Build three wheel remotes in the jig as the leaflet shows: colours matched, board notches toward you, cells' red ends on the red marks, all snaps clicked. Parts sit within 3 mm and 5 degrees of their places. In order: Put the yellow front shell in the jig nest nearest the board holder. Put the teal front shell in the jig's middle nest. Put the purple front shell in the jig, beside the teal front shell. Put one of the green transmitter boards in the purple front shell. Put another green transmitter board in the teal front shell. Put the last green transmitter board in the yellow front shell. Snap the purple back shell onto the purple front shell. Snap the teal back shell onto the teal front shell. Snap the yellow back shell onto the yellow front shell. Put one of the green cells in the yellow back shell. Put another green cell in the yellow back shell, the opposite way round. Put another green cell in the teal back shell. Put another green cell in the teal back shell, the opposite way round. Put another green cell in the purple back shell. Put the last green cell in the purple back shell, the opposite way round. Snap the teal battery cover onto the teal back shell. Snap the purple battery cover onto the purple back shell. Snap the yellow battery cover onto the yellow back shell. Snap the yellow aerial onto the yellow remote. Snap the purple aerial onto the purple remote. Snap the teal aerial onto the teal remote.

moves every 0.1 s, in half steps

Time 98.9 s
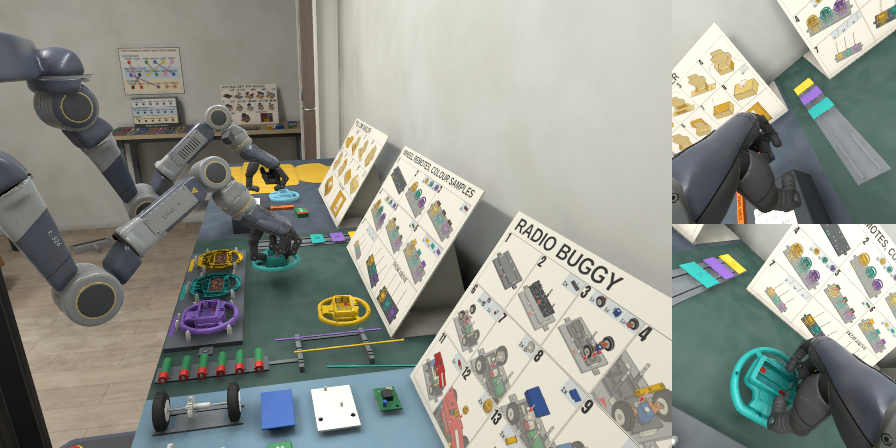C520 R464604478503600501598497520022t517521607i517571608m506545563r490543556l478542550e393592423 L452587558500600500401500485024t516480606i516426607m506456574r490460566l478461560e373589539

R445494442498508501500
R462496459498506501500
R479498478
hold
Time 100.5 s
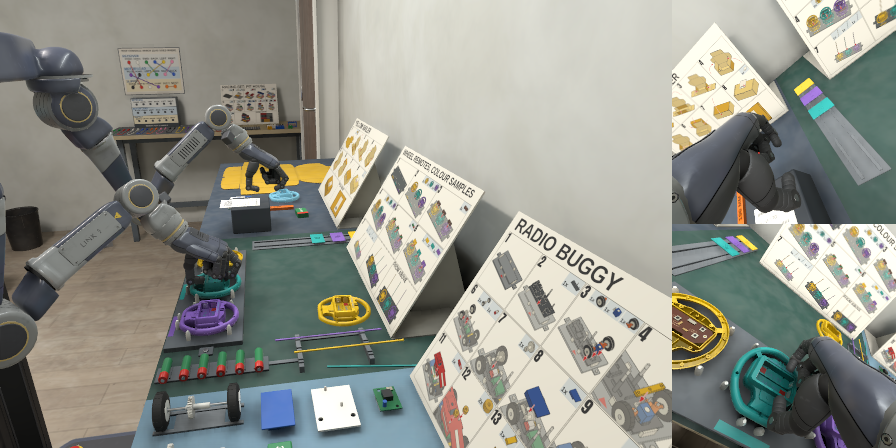C520 R435611467503600505598496518022t517521606i517571607m506545563r490543556l478542550e366598404 L452587558500600500401500485024t516480606i516426607m506456574r490460566l478461560e373589539

R499524498
R499530498
hold
R497526497
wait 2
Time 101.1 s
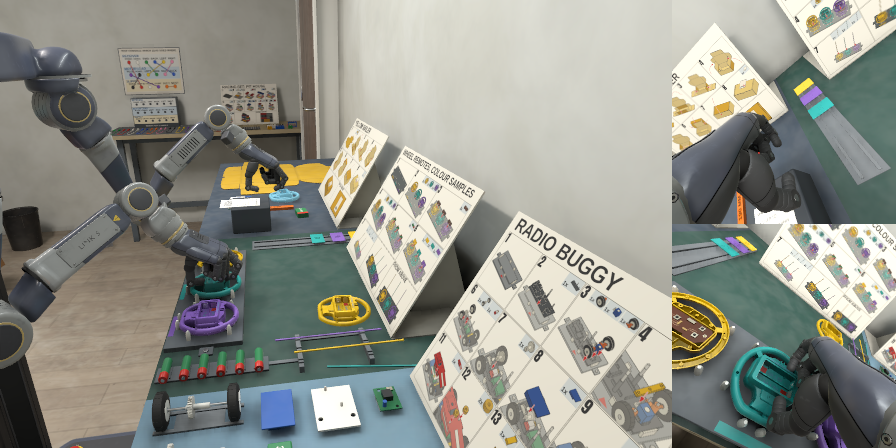C520 R435612467504600506598495518023t517520606i517571605m506545563r490543556l478542550e365598403 L452587558500600500401500485024t516480606i516426607m506456574r490460566l478461560e373589539

R497512497
R497498497
R497484497
R496474498
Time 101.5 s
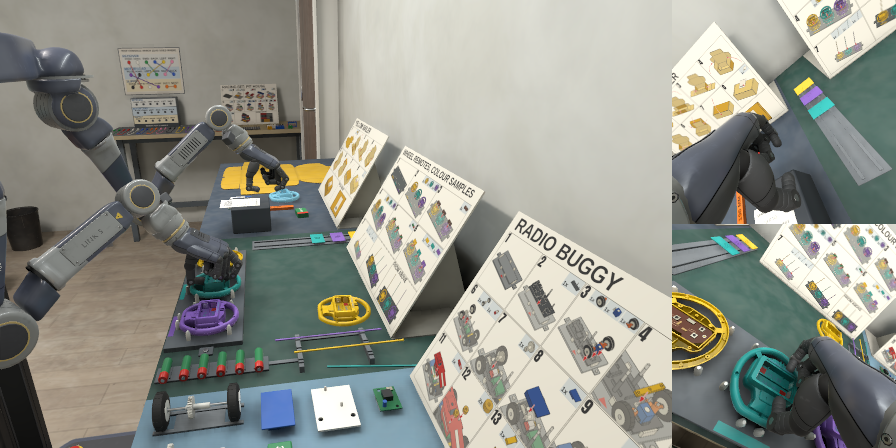C520 R435611467502600504598497518023t517520607i517571607m506545563r490543556l478542550e367598404 L452588558500600500401500485024t516480606i516426607m506456574r490460566l478461560e373589539

R496478498
hold
hold
hold
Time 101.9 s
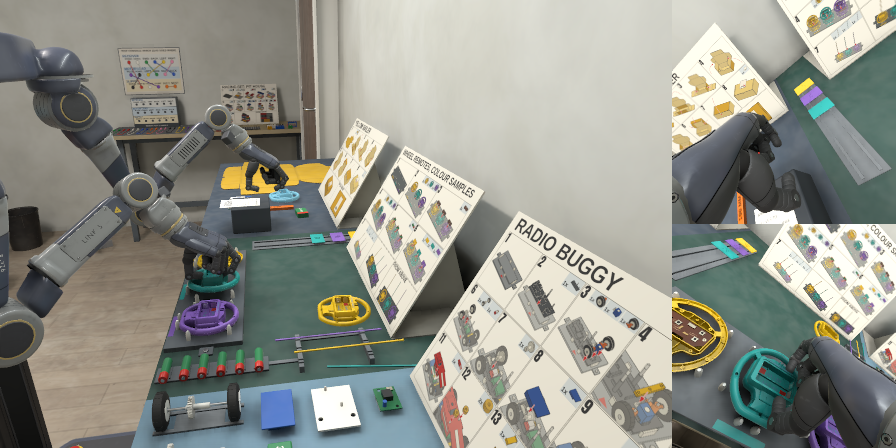C520 R435608467502600504598497518022t517520607i517571607m506545563r490543556l478542550e368598405 L452587558500600500401500485024t516480606i516426607m506456574r490460566l478461560e373589539

hold
R499498498
R499500498
R499504498504500499500
R499508498506502498500
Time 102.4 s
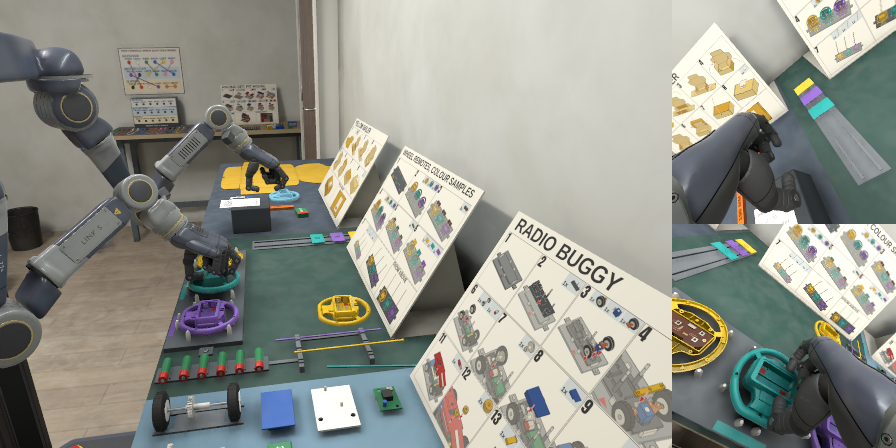C520 R435609467503600506598496518022t517520607i517571607m506545563r490543556l478542550e367598405 L452587558500600500401500485024t516480606i516426607m506456574r490460566l478461560e373589539

R497508497
R496508498503500497500
R497508500506500498500
R499506498t500505498i501495498
